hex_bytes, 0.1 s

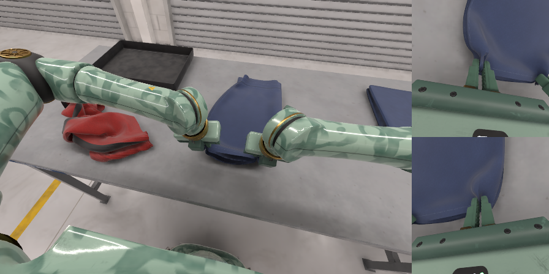R 158 417 238, 5 93 36, 97 3 -23, 6. L 0 416 273, 20 94 27, 97 -16 -17, 8. Base. Head 12 54. Camera 1270, 0 81 58, 100 0 0

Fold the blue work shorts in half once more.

89B7F47AD8147B780AF6089081A7AC80E7C9807EFC800800800800800
